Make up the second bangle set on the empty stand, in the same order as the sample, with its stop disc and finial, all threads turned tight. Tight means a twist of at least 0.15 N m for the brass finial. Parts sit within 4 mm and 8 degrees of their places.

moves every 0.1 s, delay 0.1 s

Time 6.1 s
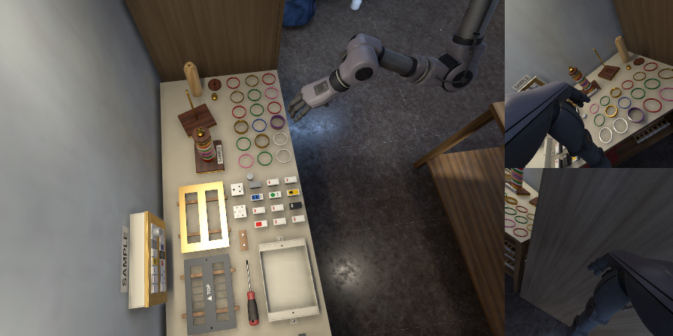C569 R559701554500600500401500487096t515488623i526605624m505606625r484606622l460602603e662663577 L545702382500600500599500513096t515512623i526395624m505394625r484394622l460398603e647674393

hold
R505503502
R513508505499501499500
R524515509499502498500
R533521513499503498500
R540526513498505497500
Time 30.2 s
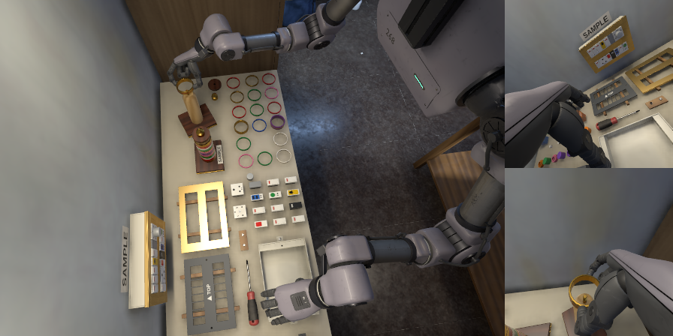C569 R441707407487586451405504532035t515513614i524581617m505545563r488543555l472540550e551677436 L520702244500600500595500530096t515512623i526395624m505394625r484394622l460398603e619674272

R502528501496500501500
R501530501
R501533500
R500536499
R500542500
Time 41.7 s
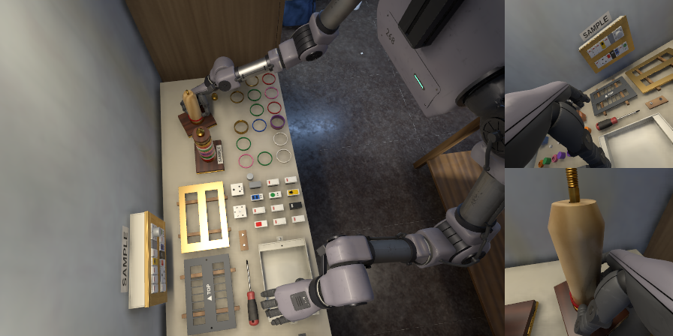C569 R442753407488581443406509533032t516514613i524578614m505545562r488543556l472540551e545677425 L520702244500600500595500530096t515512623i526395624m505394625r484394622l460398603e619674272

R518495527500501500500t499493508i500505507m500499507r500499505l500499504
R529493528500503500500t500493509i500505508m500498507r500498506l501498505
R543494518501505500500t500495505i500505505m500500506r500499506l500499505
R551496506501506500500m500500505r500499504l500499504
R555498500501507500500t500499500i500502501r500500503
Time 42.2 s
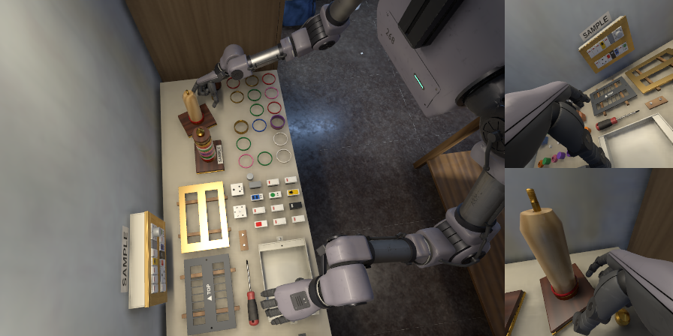C569 R453750420486582445407509537044t515505623i524586624m505543570r489541563l473538557e559678437 L520702244500600500595500530096t515512623i526395624m505394625r484394622l460398603e619674272

R555499500501508499500m500500502
R554500499502508499500r500500501
R553502499502509500500
R553504499502510500500
R554505499502510499500
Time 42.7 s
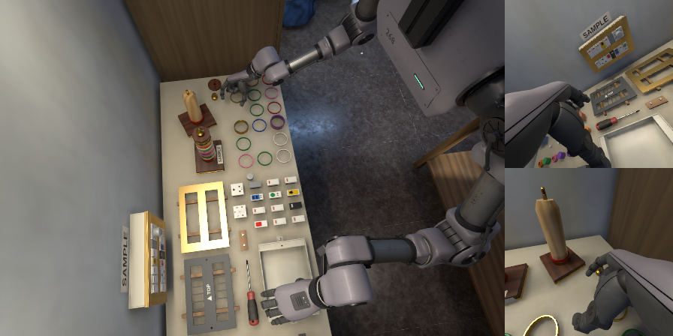C569 R479749421480584450413508549046t515505623i524588625m505543574r489540566l473537559e588676440 L520702244500600500595500530096t515512623i526395624m505394625r484394622l460398603e619674272

R553506499502511499500
R553508499502512499500
R554510499503513499500
R550511499503512499500
R539514499502510499500
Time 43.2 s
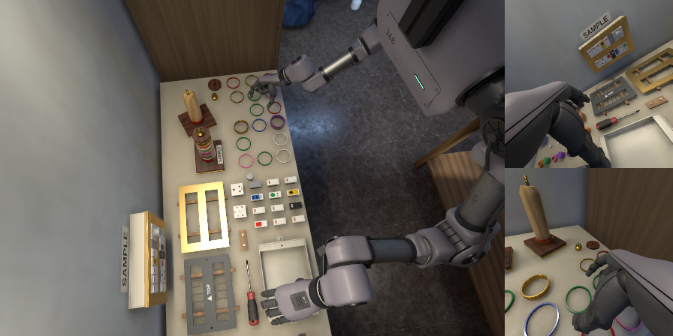C569 R510752423471587461427506568046t515504623i524588625m505543574r489540566l473537559e611668436 L520702244500600500595500530096t515512623i526395624m505394625r484394622l460398603e619674272

R526515499501507500500
R514513500500504500500
R506510500
R501506500
hold
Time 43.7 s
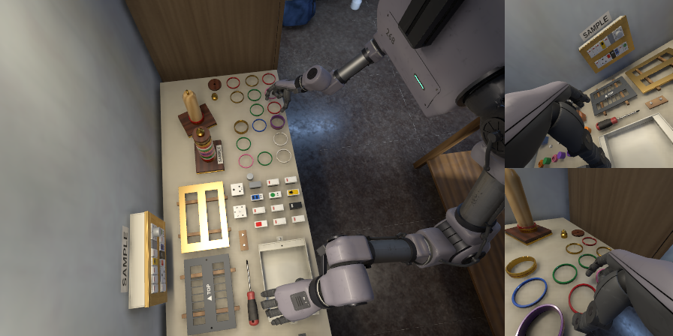C569 R523759423467588466435505576046t515504623i524588625m505543574r489540566l473537559e616666434 L520702244500600500595500530096t515512623i526395624m505394625r484394622l460398603e619674272

hold
hold
hold
R499508499t501503495i500497495
R499516499t501507491i500493491
R500515499t500505493i500496493
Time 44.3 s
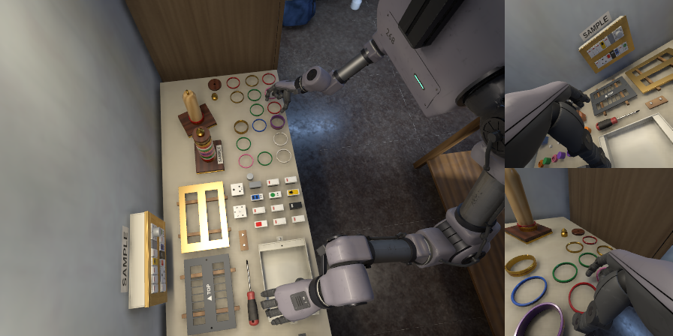C569 R523761423467588466435505576044t515506622i524587623m505543574r489540566l473537559e615667434 L520702244500600500595500530096t515512623i526395624m505394625r484394622l460398603e619674272

R501508500t500504493i500496493
R501505500t500503497i500499499
Rt500510499i499490498m500500499r500500499
R500499500t500505501i500495500m500500498r500500498l500500498
R500496500501500500500t500504500i500495499
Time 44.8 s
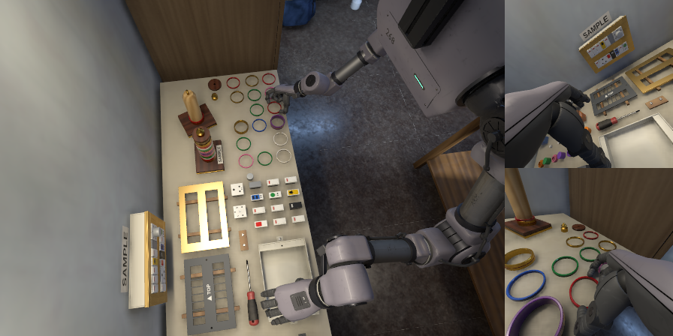C569 R523766423467588466435505576034t516513613i524580615m505543574r489540566l473537559e612668434 L520702244500600500595500530096t515512623i526395624m505394625r484394622l460398603e619674272

R500488500t500504499m500500498r500500498
R498479500500500500500
R487469500500498500500t501504499i500497499l500501499
R475462499500496500500i500496498m500500499r500500499
R465462499500495501500t501505499i500495498
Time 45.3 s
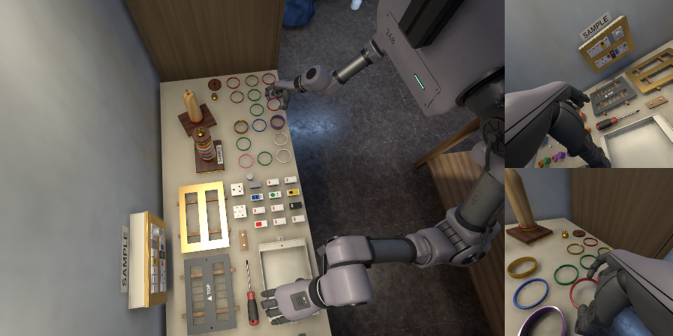C569 R521757423468588466434505575031t515515613i524578614m505543571r489540563l473538557e616666434 L521702244500600500595500530096t515512623i526395624m505394625r484394622l460398603e619674272

R459465499500494501500t500507499i499494498m500500498r500501498l500500499
R457466499500493500500i499493498
R457466498500492500500t501508499i500492498m500500498l500500499
R457467498500493500500t501509498i499491497r500500499l500500499
R457468497500493500500t501510498m500500498r500500498l500501499
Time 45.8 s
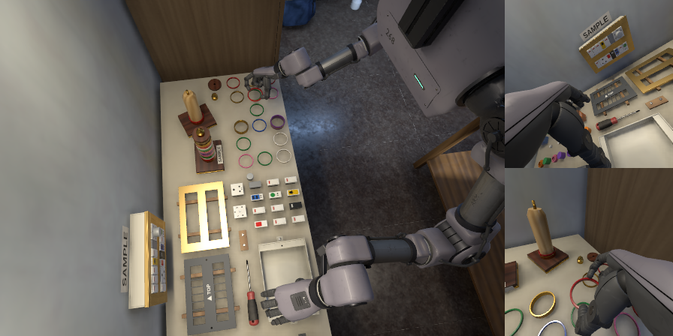C569 R500737421471588461426505567031t515514613i524578614m505543569r488541561l473538555e609670436 L520702244500600500595500530096t515512623i526395624m505394625r484394622l460398603e620674272

R455468497500493500500t501511498i499490497l500501498
R455468497500493500500t502512498i499489497m500501498
R454469496500492500500
R454470495500492501500t502514497i499487496m500501498r500501499l500500499
R454472494500492501500r500501498
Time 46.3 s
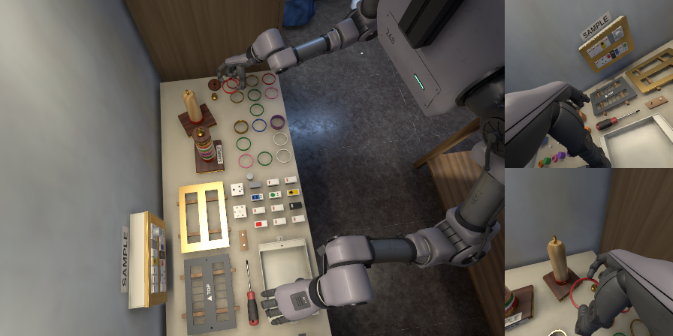C569 R476720418477587457417505556032t515514613i524578614m505544566r488541559l472539553e588675443 L520702244500600500595500530096t515512623i526395624m505394625r484394622l460398603e620674272

R453474492499491500500t502515497i499486496l500501499
R451476489499491500500t503516496i499485495m500500499r500501498l500501499
R452481488500491500500
R460490486500491500500
R469497486499492501500
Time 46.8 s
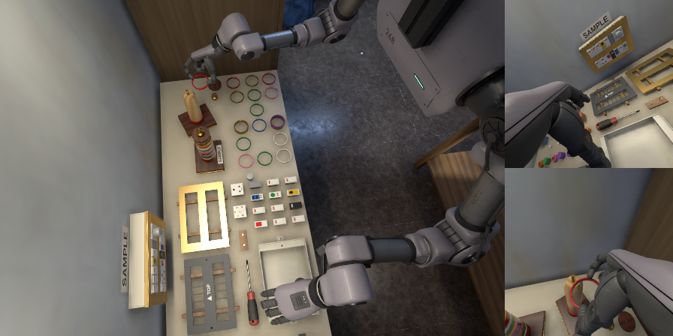C569 R451707412484587453409506542032t515514613i524578613m505545564r488543556l472540552e562677441 L520702244500600500595500530096t515512623i526395624m505394625r484394622l460398603e619674272

R481501489499495501500
R489502493500498500500
R495501496
hold
hold
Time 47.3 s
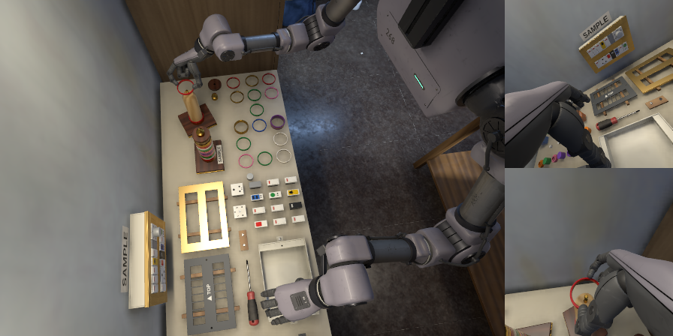C569 R441707407488587451406506534032t515514613i524578613m505545564r488543556l472540552e551677435 L520702244500600500595500530096t515512623i526395624m505394625r484394622l460398603e619674272

hold
hold
R500511502496500501500
R500522503493500501500
R501531503493500500500
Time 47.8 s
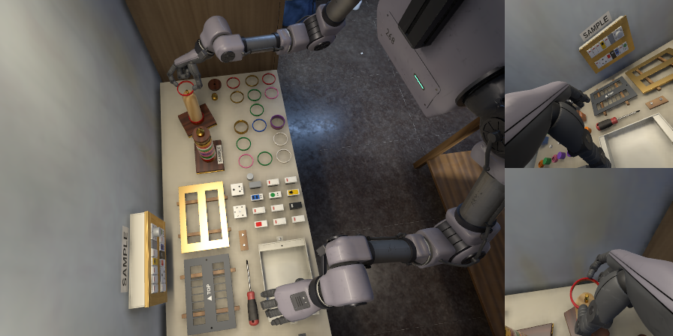C569 R441708406487585450406506534032t515514613i524578613m505545564r488543556l472540552e552677435 L520702244500600500595500530096t515512623i526395624m505394625r484394622l460398603e619674272

R501533501495500500500
R501539500
R501543500
R500549500
R500553500
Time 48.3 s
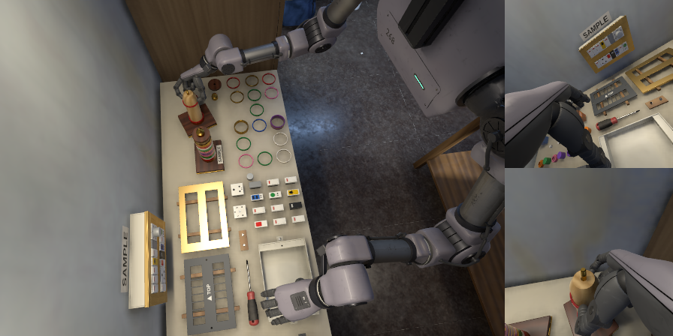C569 R442730407488581443406509533032t515514613i524578613m505545564r488543556l472540552e552678433 L520702244500600500595500530096t515512623i526395624m505394625r484394622l460398603e619674272

R500547500
R501541500
R500529500
R500520500
R500510500
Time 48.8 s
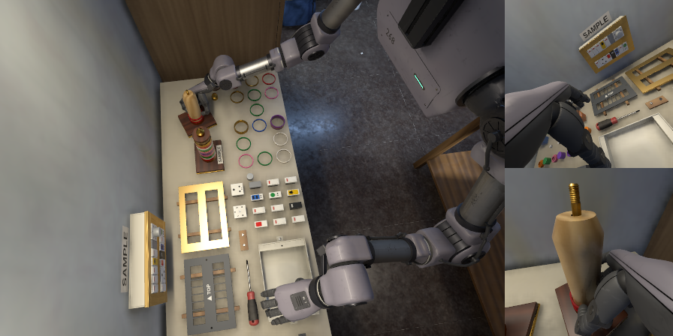C569 R442751407488581443406508533032t515514613i524578613m505545564r488543556l472540552e546678426 L520702244500600500595500530096t515512623i526395624m505394625r484394622l460398603e619674272

hold
hold
R500499501t502512498i499489497m500500499l500500499
R500497501t501504499i500496499
R500496501t500500501i500500501m500500501l500500501
R501495503t500499501i500501501m500500501l500500501
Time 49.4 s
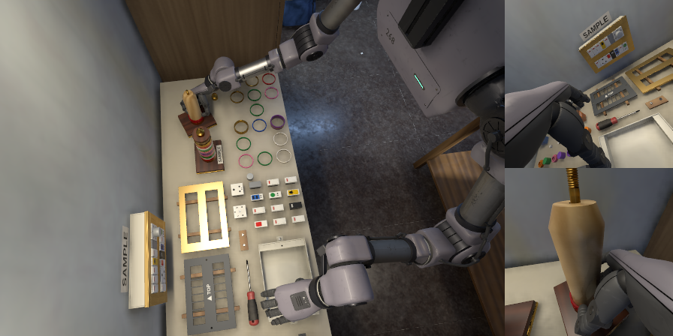C569 R442753407487582443406508533032t515514613i524578614m505545563r488543556l472540551e545677425 L520702244500600500595500530096t515512623i526395624m505394625r484394622l460398603e619674272

R503495511t500498502i500501502
R507495521t500496504i500504504m500499502r500499502l500499502
R517495528500497501500t500493508i500505507m500499505r500498506l500499504
R528496530501494501500t500494508i500505508m500500506r500497507l501498505
R541499517501491500500i500506506m500500506r500498506l500499504
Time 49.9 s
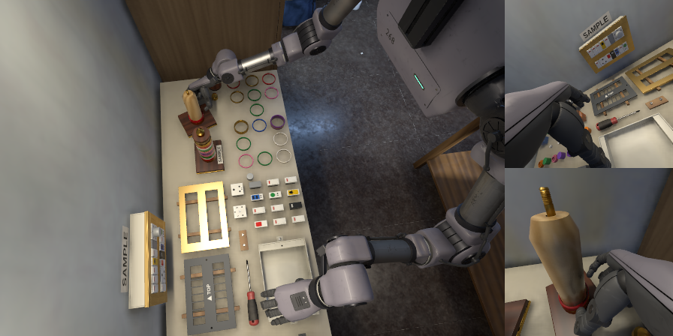C569 R444750413487582444406508533037t515511616i524581618m505544565r488542557l472540553e549677433 L520702244500600500595500530096t515512623i526395624m505394625r484394622l460398603e619674272

R548502500502488500500i500504502m500500505r500499504l500499503
R551504487502486501500t500498500
R550503480501486501500t500498500m500500502
R547503474501486500500l500500501
R544503471501487500500
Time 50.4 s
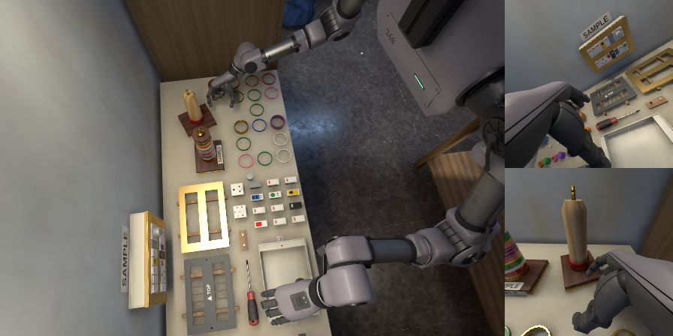C569 R470751416499584445401506511046t515505623i524588624m505544574r489540565l473538559e569676445 L520702244500600500595500530096t515512623i526395624m505394625r484394622l460398603e619674272

R543503468501487500500
R542503467502487500500r500500501
R541503465502487501500
R539503464501488501500
R539503463501488500500
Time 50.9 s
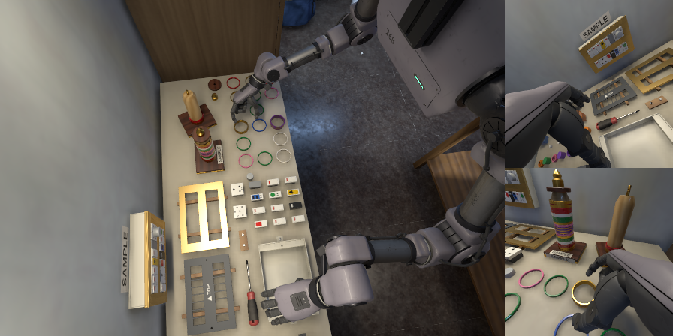C569 R494752400510586450401504487047t515504623i524588624m505544574r489540566l473538559e586676439 L520702244500600500595500530096t515512623i526395624m505394625r484394622l460398603e619674272

R539503462501488500500
R538504461501488500500
R536503462501489500500
R535503460501489500500
R534504463502489500500
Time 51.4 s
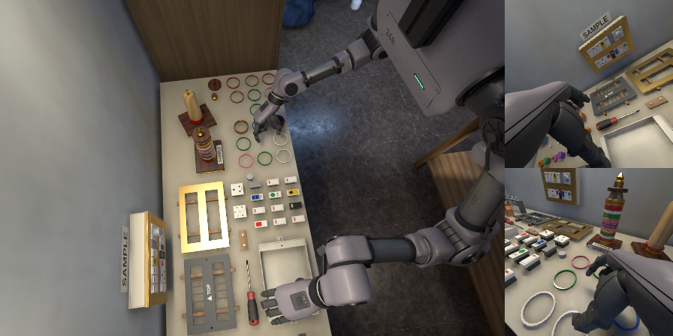C569 R516754381520587455406504467047t515504623i524588624m505544574r489540566l473538559e601676424 L520702244500600500595500530096t515512623i526395624m505394625r484394622l460398603e619674272

R527507470501491500500
R519510479501494500500
R510511489500497500500
R504510496
hold
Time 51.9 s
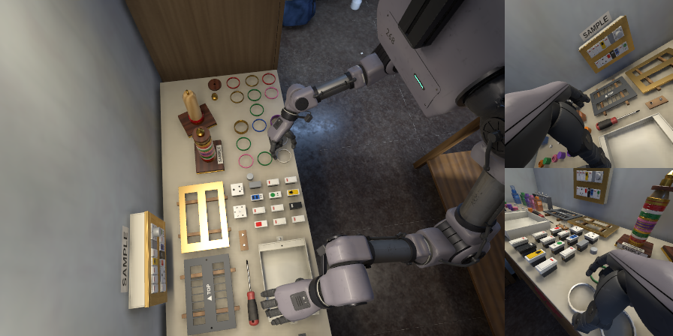C569 R529758367525588460411504454047t515504623i524588624m505544574r489540566l473538559e607674410 L520702244500600500595500530096t515512623i526395624m505394625r484394622l460398603e619674272

hold
hold
hold
hold
R499508499t500503495i500496495
R499515498t501507491i500495493
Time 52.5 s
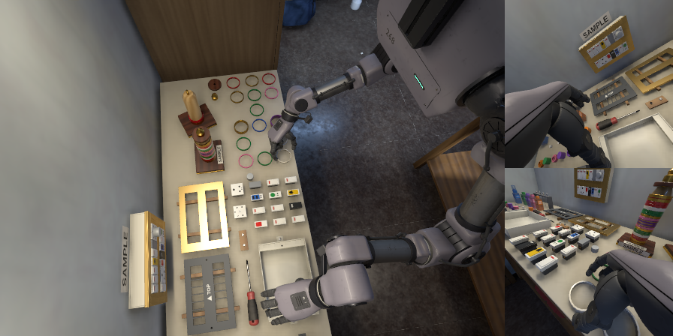C569 R530760367525588460411504454047t515504623i524588624m505544574r489540566l473538559e606675410 L520702244500600500595500530096t515512623i526395624m505394625r484394622l460398603e619674272

R499513498t500505492i500496493
R500508499t500504493i500496493
R500505500t500504495i500496495
Rt500508499i499492499m500500499r500500499l500500499
R500499500t500511500i499489500m500500497r500500497l500500497
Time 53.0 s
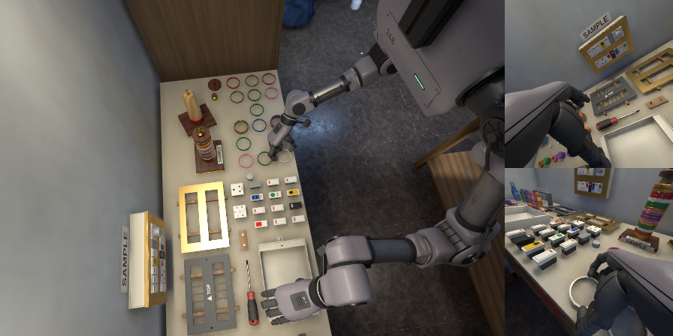C569 R529765367525588460411504454034t516513612i524581613m505544574r489540566l473538559e603676410 L520702244500600500595500530096t515512623i526395624m505394625r484394622l460398603e619674272

R500495500t500506501i500494501
R501488500t500504500i500498500m500500497r500500497
R498479500i500497500r500501498
R489470505500502500500t501504499i500496498
R478465512500505500500t501505499i500495498m500500499r500501499l500501499
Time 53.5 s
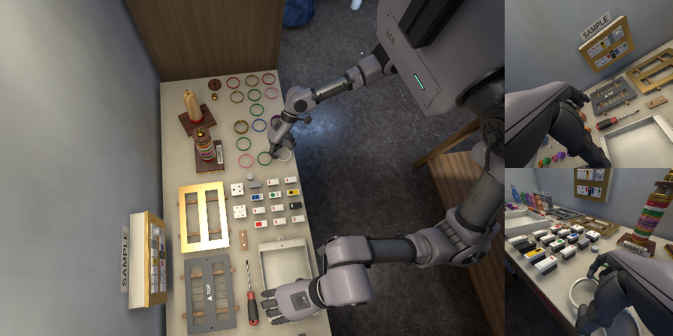C569 R528758367525588460411504455031t515515613i524578615m505544570r489540562l473538557e606675410 L521702244500600500595500530096t515512623i526395624m505394625r484394622l460398603e619674272

R468465517500508500500i500494498m500500499
R463467520500509500500t501507498i500493498m500500499r500500499
R461469520499510500500i500492498m500500499l500500499
R460469521499510500500t501508498i499491497m500500499r500500499
R460470521500510500500t501509498i499490497m500500498l500500499
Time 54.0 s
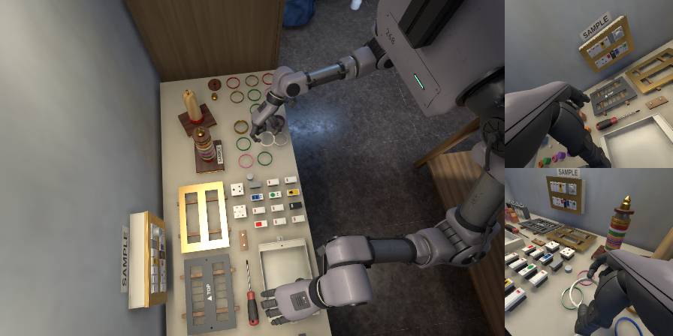C569 R510740376518588456405504469031t515515612i524578614m505544569r489541561l473539555e602676416 L520702244500600500595500530096t515512623i526395624m505394625r484394622l460398603e619674272

R460471520500510500500
R460471520499511500500t501511498i499489497r500501498l500500499
R460471521500511500500t501512497i499488496m500500499
R460472521500511500500t502513497i499487496m500500498l500501498
R458472521500511500500t502514497r500500499
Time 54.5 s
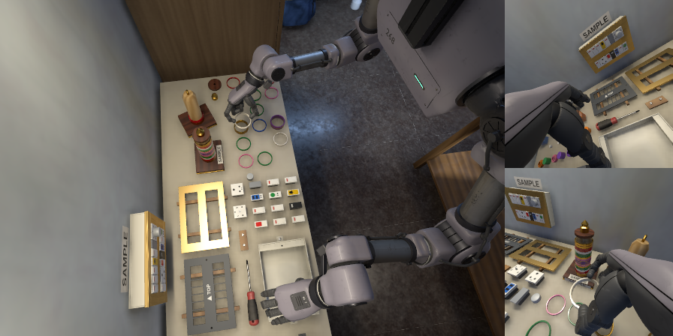C569 R488725386510588453401505488031t515515612i524578614m505544567r488542559l473539554e589679427 L520702244500600500595500530096t515512623i526395624m505394625r484394622l460398603e620674272

R458473522499511500500t502515497i499486495m500501498r500500499
R458474522500511500500
R458476522500512500500t503516497i499484495r500501498l500500499
R457478522500513501500
R456481523500513501500
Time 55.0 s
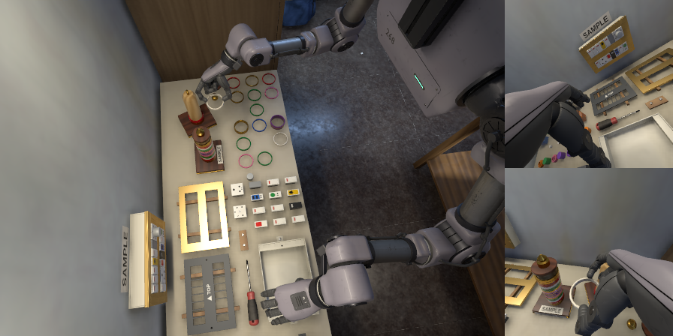C569 R464711396500587451401505509032t515515613i524578614m505545564r488542557l472540552e570679436 L520702244500600500595500530096t515512623i526395624m505394625r484394622l460398603e620674272

R456485523500514500500t502517496m500500499l500501499
R462492519500513500500
R471499515500511500500
R481503510500508500500
R489502506500505500500
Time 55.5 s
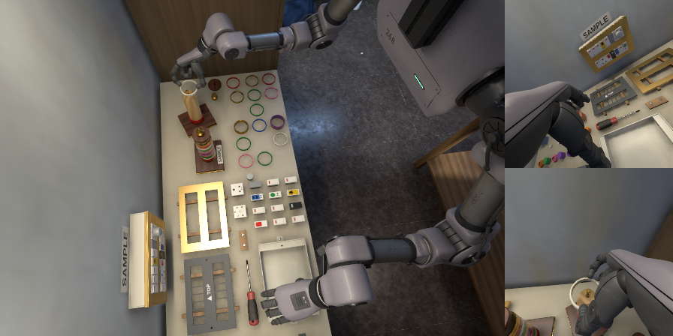C569 R444706406489587451405505531032t515515613i524578614m505545563r488543556l472540551e553677437 L520702244500600500595500530096t515512623i526395624m505394625r484394622l460398603e620674272

R495502502
hold
hold
hold
hold
R500510501495500502500
